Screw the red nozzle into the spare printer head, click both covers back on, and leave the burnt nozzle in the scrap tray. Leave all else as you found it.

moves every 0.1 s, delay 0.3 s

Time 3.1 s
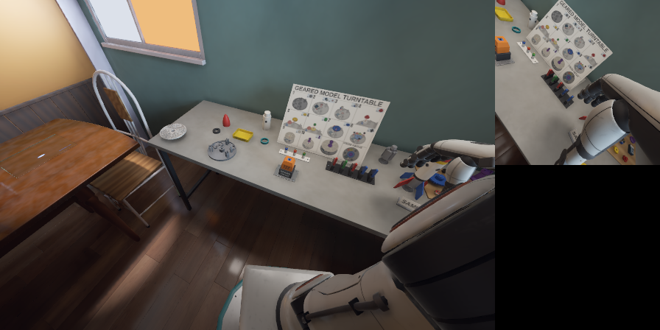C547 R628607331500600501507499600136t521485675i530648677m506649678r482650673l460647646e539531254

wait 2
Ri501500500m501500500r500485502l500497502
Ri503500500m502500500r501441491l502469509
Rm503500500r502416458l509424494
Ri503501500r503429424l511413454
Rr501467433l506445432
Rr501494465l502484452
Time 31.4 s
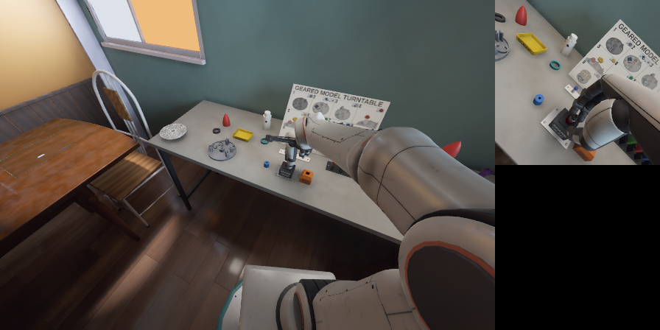C547 R541636379500600500521500598022t521546677i534589679m508589678r486558592l469557582e540531251

R506501521i501504501m501491497l501499501
R515500522i501504501m500492498
R515500506m500499500
R514499496i500501500m500501501
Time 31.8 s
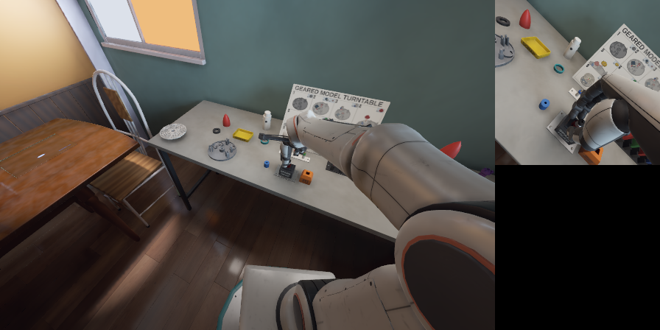C547 R537636382500600500521500598019t521546677i533583677m509591679r486557594l469556584e540531253

R517499499t495503499m500503501
R515500493t492505498
R510500476t492511498
R501500472t497508498
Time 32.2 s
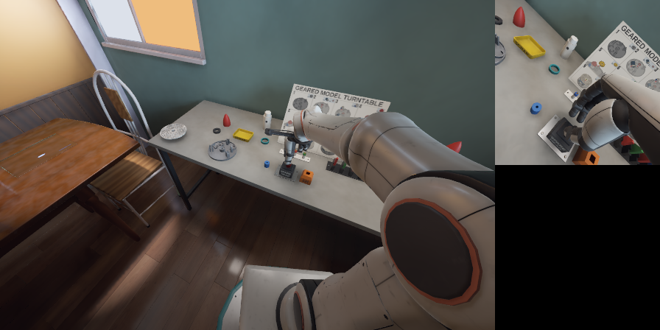C547 R543636386499600499521501598025t527540678i534587678m509586678r486557594l470555584e541531258

R494499488t501501500
R489500500t502498501
R486501500i499492498
R485500499i499491498
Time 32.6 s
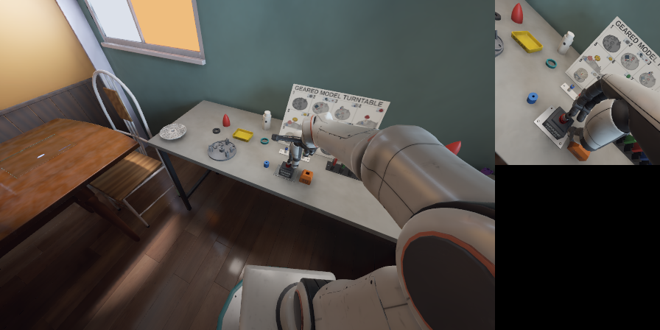C547 R546636379499600501520499598020t519548676i534592679m509587678r486557594l470555584e540531250

R486500502t501500500i499489498
R486500503i499491498
R484500500m500496499
R492501506i500502500m500492497
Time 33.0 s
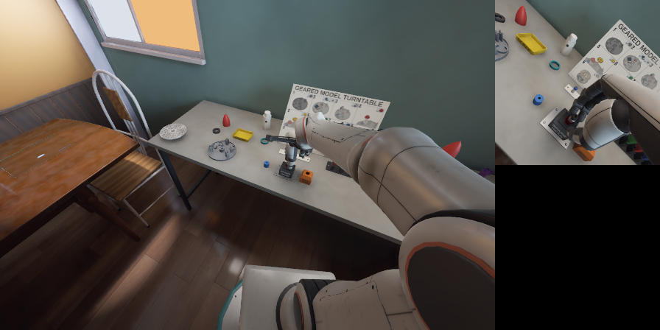C547 R542636379500600500521500598023t521546677i534591679m509588678r486557594l470555584e540531250

R507501521i500504501m500490497
R515500522m500492497
R515500506500500500500m500499500
R514499496m500502500
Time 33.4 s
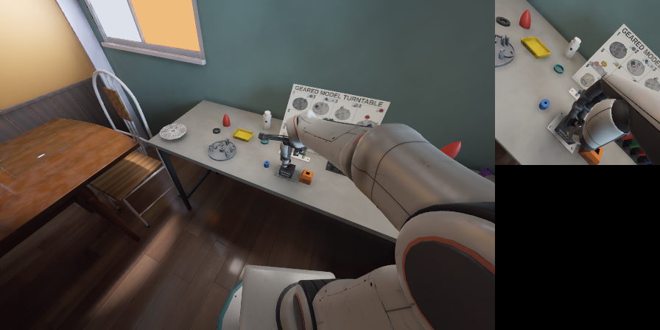C547 R537636382500600500520500598020t521546677i533583677m509591679r486557594l470555584e541531253

R516499499t494504499m500503501
R515500493t492506498
R509500476t493511497
R501500472
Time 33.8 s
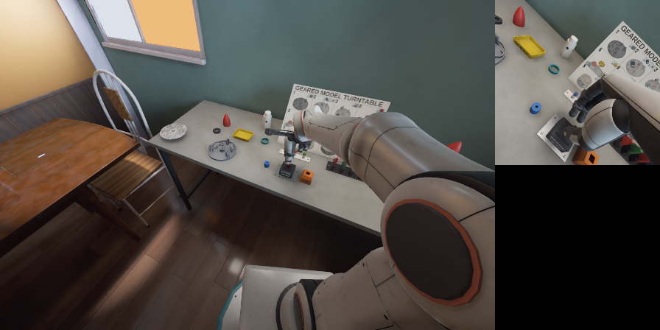C547 R544636386500600499521501598025t527539678i533586678m509586677r486557594l470555584e541531258

R494499488t501500500
R489500500t502498501i500495499
R485501500i500492498
R484501499i500491497
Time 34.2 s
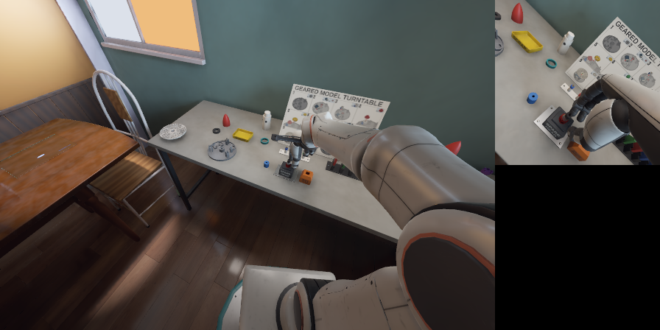C547 R546636379500600501520499598020t519548676i534592679m509587678r486557594l470555584e540531250

R486500502i499489497
R486500503
R484500500i499495499m500496499
R492501506i500502501m500492498
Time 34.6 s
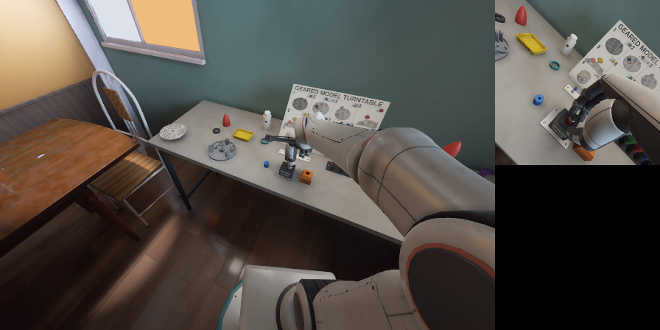C547 R542636379500600500521500598023t521546677i535591679m509589678r486557594l470555584e540531250

R507501521i500504501m500489497
R515501523m500491497
R515500507m500499499
R514499496m500502500
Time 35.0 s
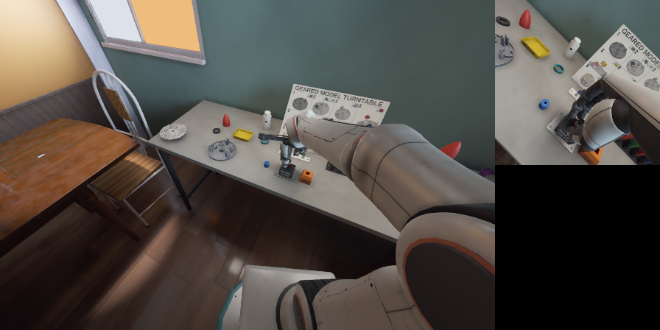C547 R538636383500600500520500598019t521546677i533584677m509589679r486557594l470555584e540531256

R516499499t495504499m500503501
R514500494t494507498m500502501
R509500476t495511497
R501500472t498508498
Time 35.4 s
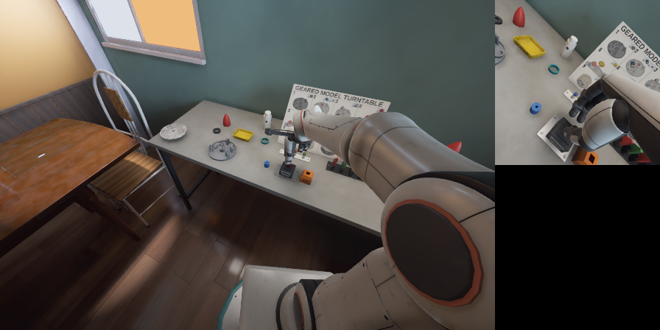C547 R544636386500600499521501598026t526539678i533587678m509586677r486557594l470555584e541531258

R495499488t500501500
R490500500t502498501
R485501500i500492498
R484500499i500491498
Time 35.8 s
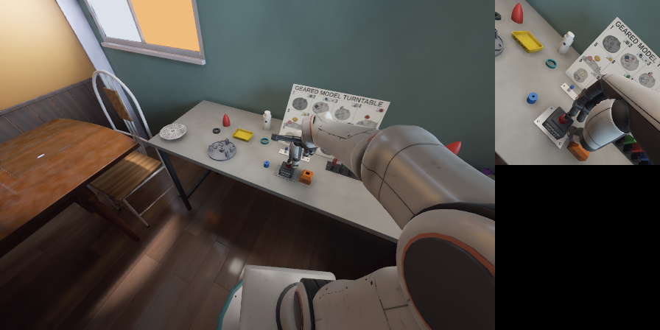C547 R546635379500600501520499598020t520548676i534592679m509587678r486557594l470555584e540531250

R485500502i499490498
R486500504i498491498
R484500500i499496499
R492501506i500502501m501493498
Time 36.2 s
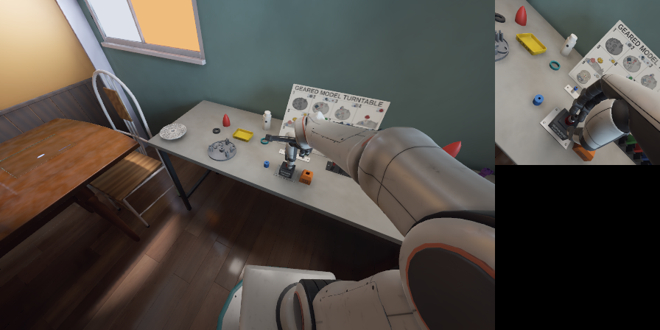C547 R541635380501600500521500598022t521546677i535589678m508589679r486557594l470555584e540531251

R507501521i501504501m500490497
R515501523m500492497
R515500506i500502500m500499499
R514499496m500502500
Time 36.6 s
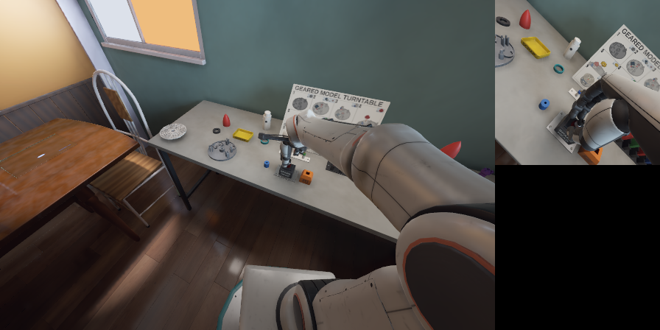C547 R538636383500600500520500598019t521546677i533584678m509589679r486557594l470555584e540531256

R516499499t494503499m500503501
R514499498t493506498
R509499490t495510497
R503500487t499508498
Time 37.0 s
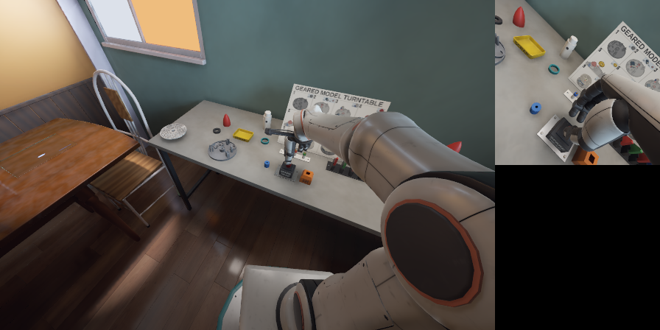C547 R544636386500600499521501598026t526539678i534587678m509586677r486557594l470555584e541531258

R500500492t501502500
Rt502499501
hold
Rt501498501
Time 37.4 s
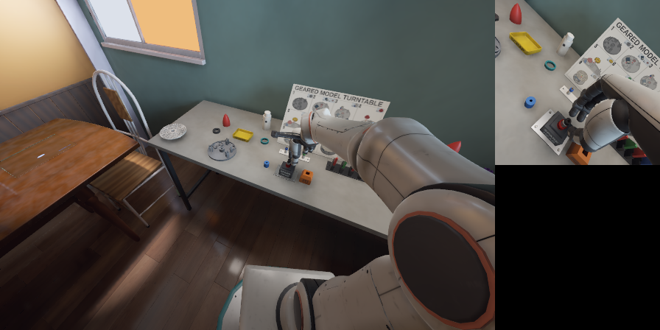C547 R547636383500600500520500598018t519548675i534587678m509587678r486557594l470555584e540531254

R501499494
R501499485
R499499485
R494499496
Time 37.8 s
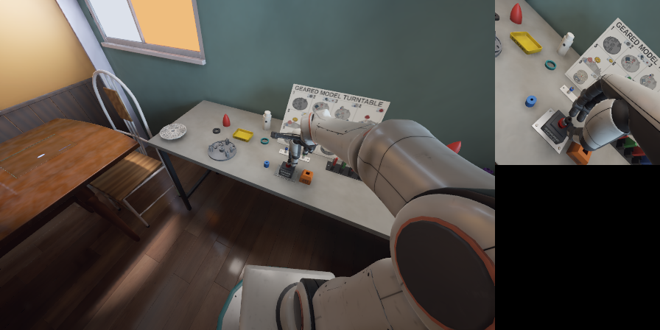C547 R546636383500600500520500598019t521546677i534587678m509587678r486557594l470555584e540531254

R488500502i500494499
R485501500i500492498
R485500499i499491498
R487500502i498490498
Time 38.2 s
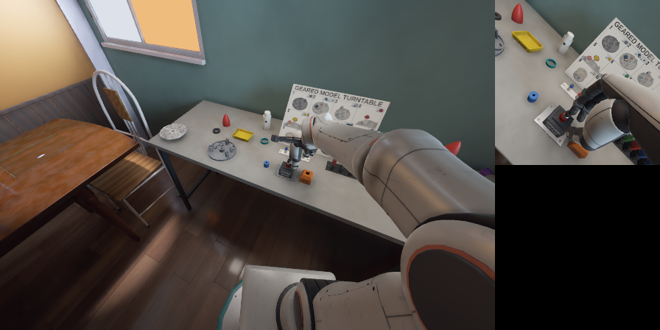C547 R545635379500600500521500598023t521546677i534593679m509587678r486557594l470555584e540531250

R486500503i498492498
R485501500i499497499m500494498
R491501501i500503501m500492498
R501501508m499490497
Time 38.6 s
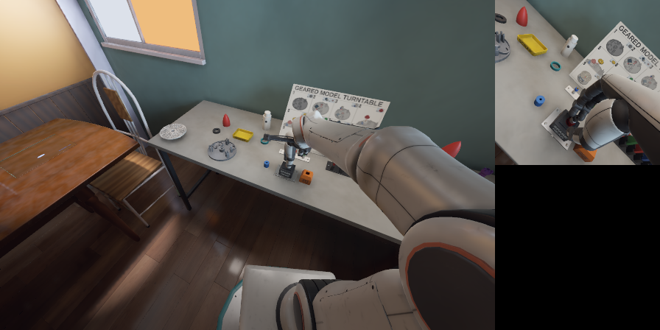C547 R540635380500600500521500598022t521546677i533584678m509593679r486557594l470555584e540531251

R509501509i501504501m499491497
R515502503
R514501498t500506500i500495500m500501500
R508500497
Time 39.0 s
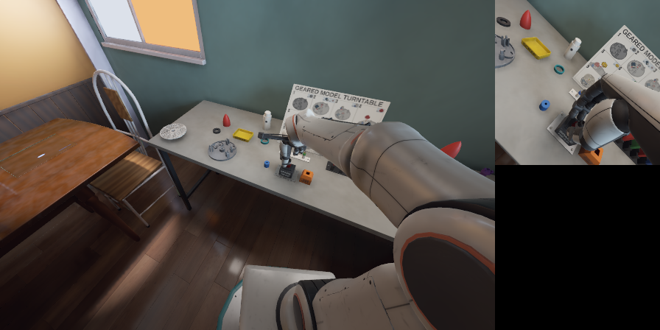C547 R538635383500600500520500598019t521546677i533586678m509586678r486557594l470555584e540531255

R503500499t500506500i500494500
R501500500t500506500i500494500m500502501
Rt500501500i500494500
Ri500494499
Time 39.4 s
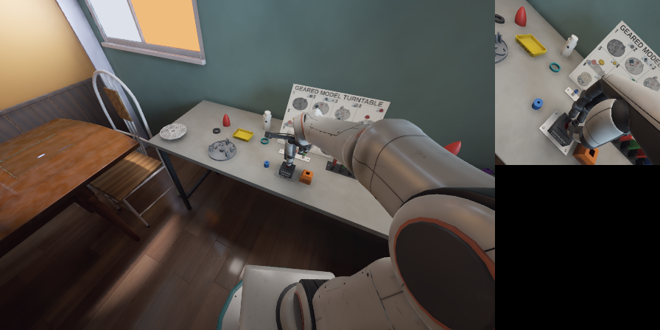C547 R542636383500600500520500598012t521550677i533582678m509586677r486557594l470555584e540531254

Rt500507498i500498499m500499500
Rt501514496i499496498m500496498r500501497l500501497
Rt501515496m500495498r500500496l501500496
Rt502515495i499495498r500500496l501501496
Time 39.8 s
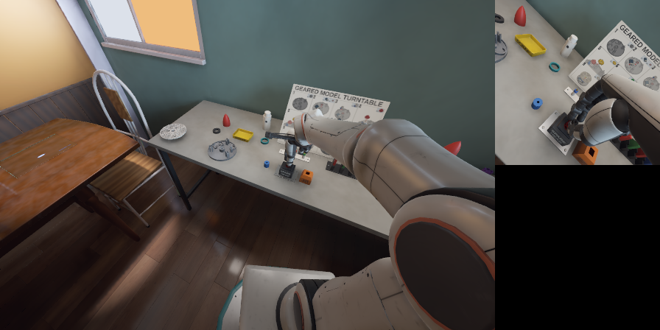C547 R542636383500600500520500598011t521550678i534577679m509587678r486557594l470555584e540531254

Rt502515495i498494498m500497499r500500496l501501496
R501499500500496500500t502517494i498493497m500497499r500500496
R501498500500489500500t502519494i498492497m500497499r500501496l500501497
R501497500501484500500t502518494r500501496l500501497
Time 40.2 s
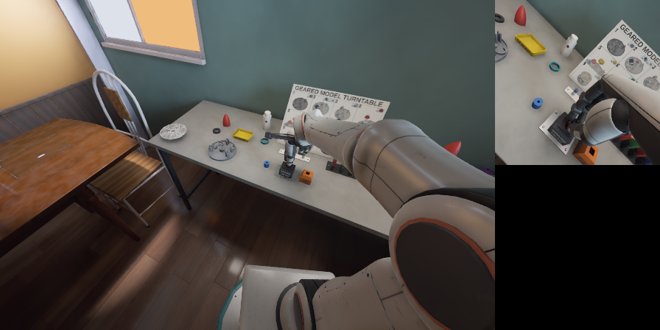C547 R542636383500600500520500598005t521553677i534577678m509582676r486557590l470556581e540531255

R502496500501483500500r500501496l500501497
R501496501500483500500r500501496l500501497
R501495501500482501500m500496498r499501497l500501497
R501495501501482501500
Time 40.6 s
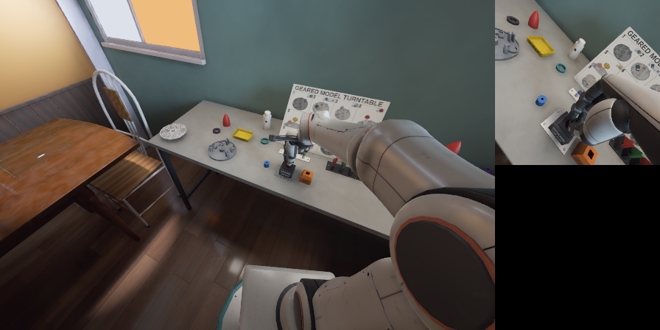C547 R542636382500600500503500600003t522555676i534577678m509582676r486558584l470558576e540531254

R501496501501489501500r499502498
hold
R501498501
hold
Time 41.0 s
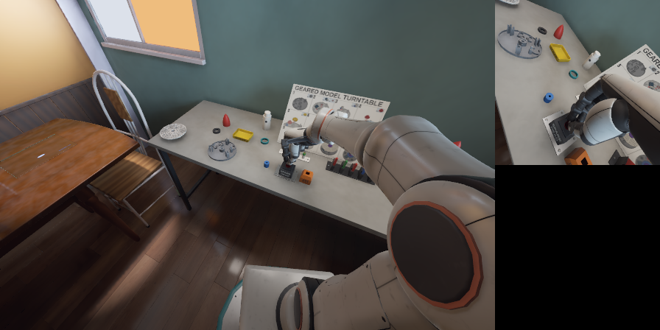C547 R542635382500600500478500598002t521556676i534576678m509583676r486559581l469559573e541531257

R501496501
R501487501
R499478502t501515495r500501499
R495476507501500499500
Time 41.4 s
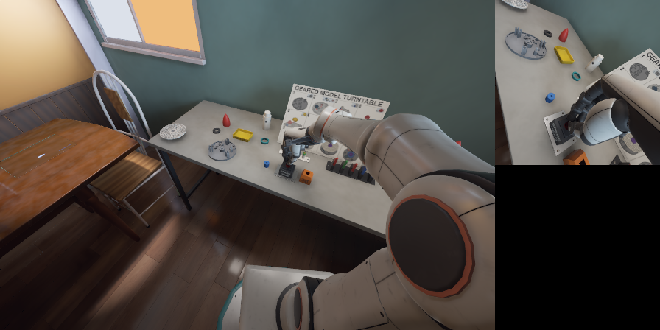C547 R542635382500600500477500597002t521556676i534576678m509583676r485560580l469559573e541531257

R489482514501500497500
R481495525501500495500t502514495m499493497
R474505533501500494500
R470510538501500494500
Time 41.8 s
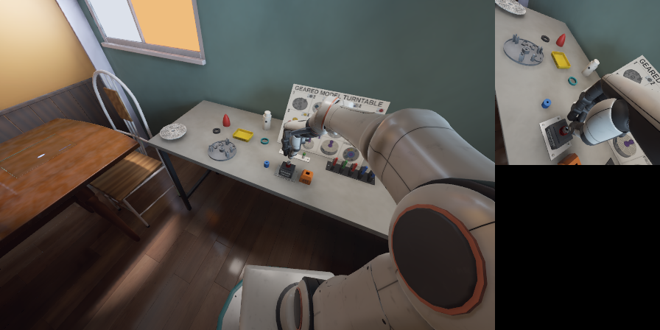C547 R540626386502600501477500597002t520557676i534576678m509584677r486561580l469559573e540531256

R467510541502500494500
R466510542503500494500
R467509541503500494500
R467508541503500494500
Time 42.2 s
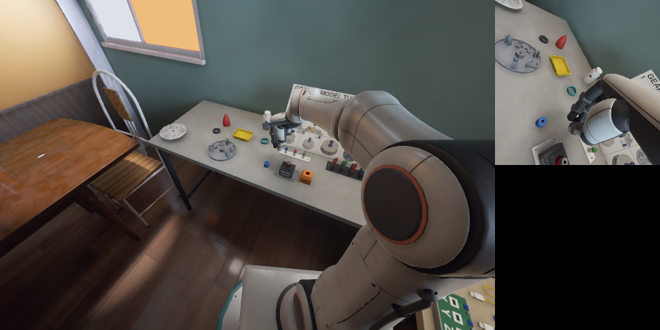C547 R527630402511599501477502597001t521557676i534576677m508584676r486561580l469559573e539533272

R468508541503500494500
R468509541503500495500
R468509541503500495500
R469508541503500495500
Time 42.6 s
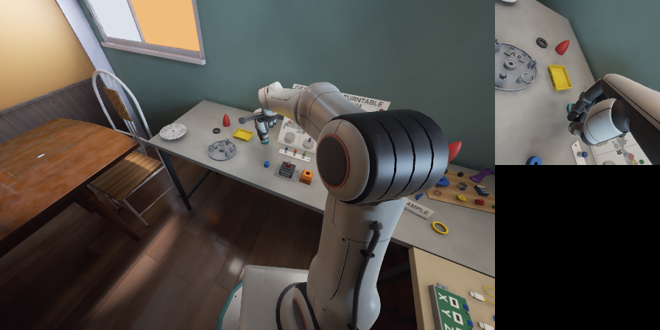C547 R515633418519598503478502597001t521557676i534576677m508584676r486561580l469559573e535537286

R469508541503500495500
R469508540503500496500m500492497
R472507536503500496500
R480505527503500496500
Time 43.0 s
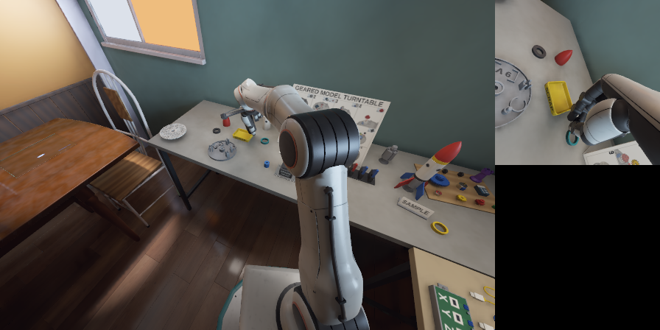C547 R499638438528596505479502598001t521557676i534576677m508584676r486561580l469559573e524551308

R487503517
R495500508
R500499502
hold
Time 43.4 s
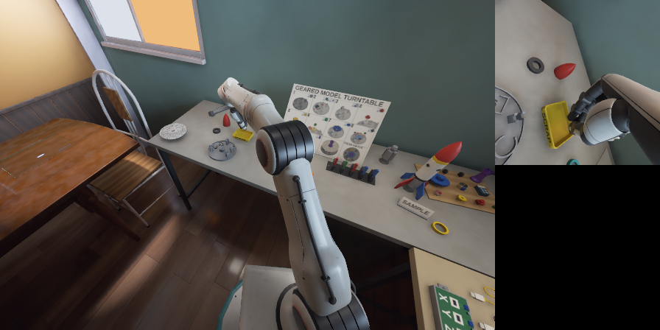C547 R490640450533594506479501598001t521557676i534576677m508583676r486561580l469559573e518562317

R501499499
R501501499
R501509497
R501518496
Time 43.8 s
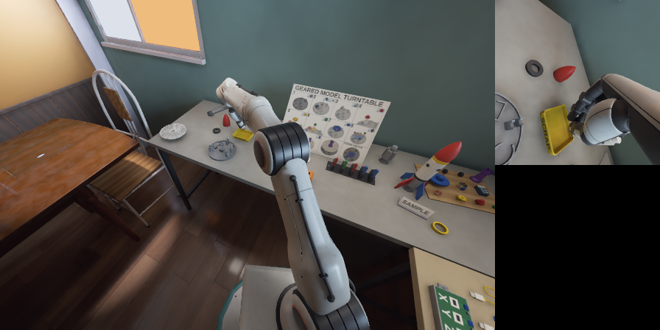C547 R489641451533594507479500598001t521557676i534576677m508583676r486561580l469559573e517565319

R500520496
R500517496t501509497i499495498m500494497
R501509497t500503499i500499499m500498499
Rt500499500i500501500m500501500
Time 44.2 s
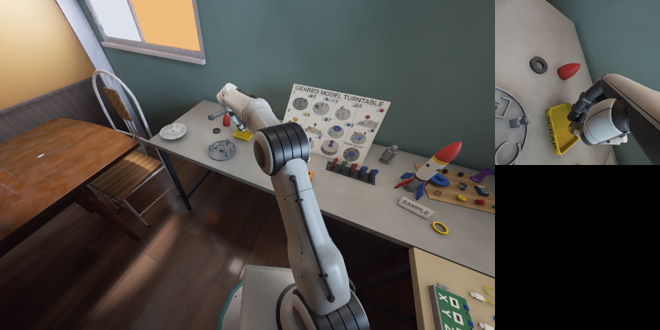C547 R489647450533594507479500598001t521557676i534576677m508583676r486561580l469559573e516565319

R501499499t500499500i500502500m500502500
Rt500498500i500502500m500502500
Rt500498500i500503500m500502500
Rt500492500i500509500m500506500r500499502l500499502
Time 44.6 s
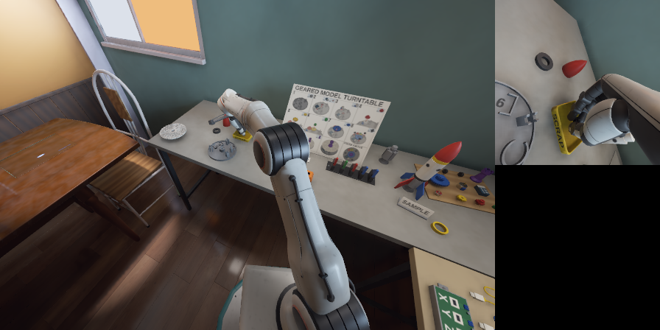C547 R489650450533594507479500598004t520556676i534576677m508585677r486561580l469559573e516565319

Rt501492501i499511501m501508501r500499505
Rt501493501i500508501m501505501r500498505l501497507
Rm501501501r500498509l501499505
Rt500498500m500497500
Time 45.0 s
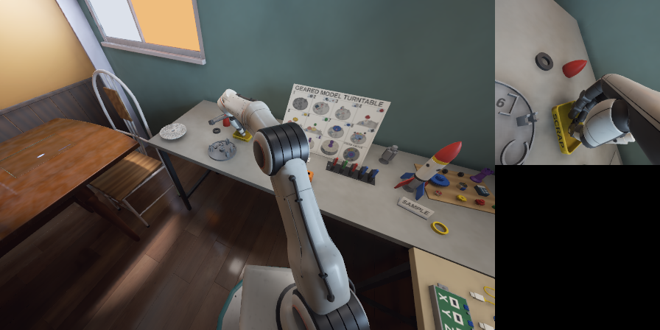C547 R489650450533594507479500598018t520549676i534585677m508591677r486559582l469558574e516565319

Rm500496500r500501505l500500502
Rt500499500m500496500r500500503l500500502
Rr500500503l500500502
Rl501500502
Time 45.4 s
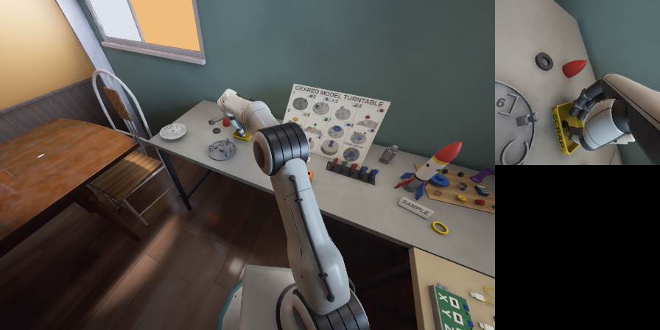C547 R489650450533594507479500598023t521546677i534588678m509591678r486557590l469557579e516565319

Rr500499502l501500502
R501493499l501500502
R501482499l500499502
R505473496500501500500t500495500i500504500m500505500
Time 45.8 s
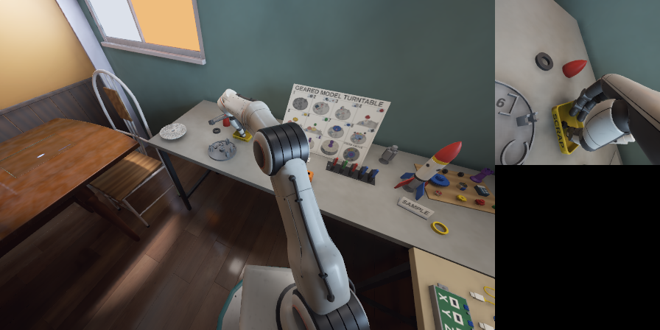C547 R489650450533594507479500598022t521545677i534588678m509588678r486558593l469557582e516565319

R514471492500503502500
R525477486500506504500l501500501
R535485481500511507500
R542492477500514509500
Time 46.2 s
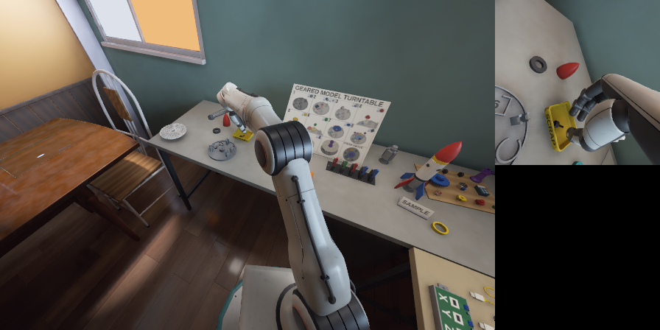C547 R491642449533594507480500598026t521543677i534590678m509591678r486557594l469556584e517563318

R546494474500515509500
R547495473501514509500
R548497473500514509500
R548499473500513508500
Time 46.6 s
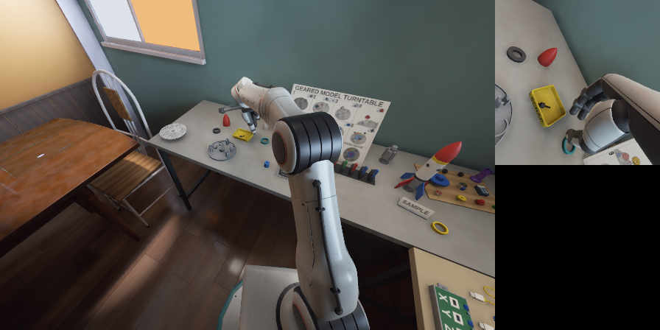C547 R506637440523597503497498600031t521540677i534592678m509593678r486557594l470556585e524553310

R546502473500510506500
R546504472499508504500
R546506473499507503500
R544506474499507504500
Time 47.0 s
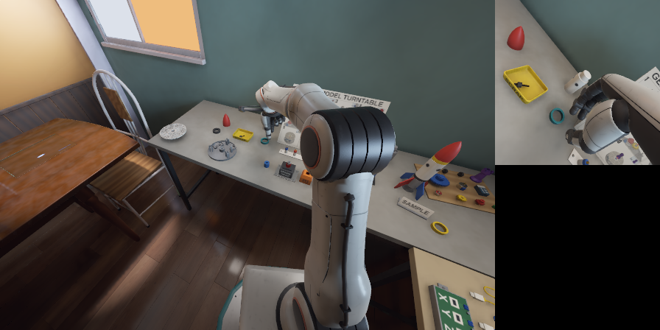C547 R528637428509600501519497598031t521540677i534592678m509593678r486557594l470556585e535542295

R543507475499507504500
R538506478500506503500
R527504483500504502500
R516502489499503501500
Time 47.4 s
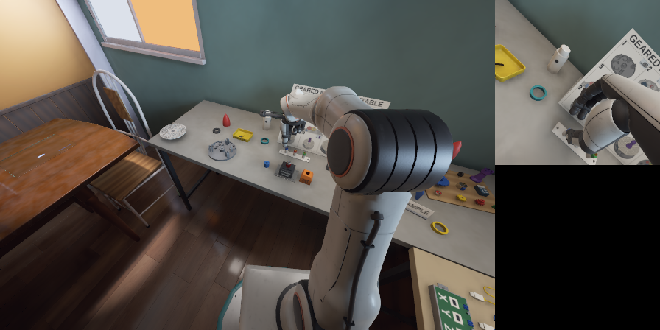C547 R548640417502600500529499596031t521540677i534592678m509593678r486557594l470556585e541538287

hold
hold
R500499500
hold
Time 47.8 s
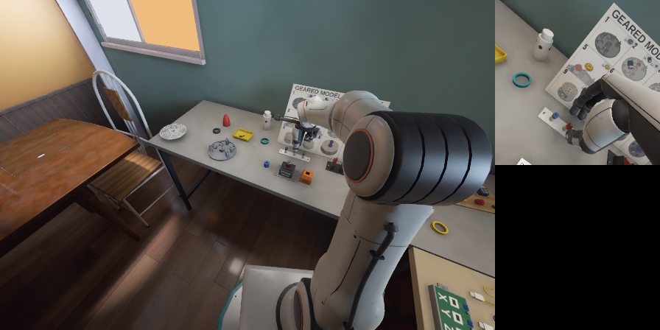C547 R556641412499600500534500594031t521540677i534592678m509593678r486557594l470556585e543537284

R501503499t501507500i500494500m500495500
R501510499
R501516499i499494500
R500517499t500505500i499494500m500495500
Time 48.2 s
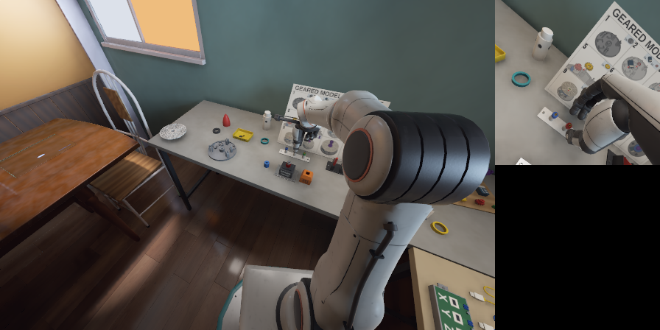C547 R556642412500600500534500594031t521540677i534592678m509593678r486557594l470556585e543537284

R500512499t500504500i500494500
Rt499504500i500494500m500495500
R501500499t500505500i500494500m500495500
Rt500505500i500494500m500495500
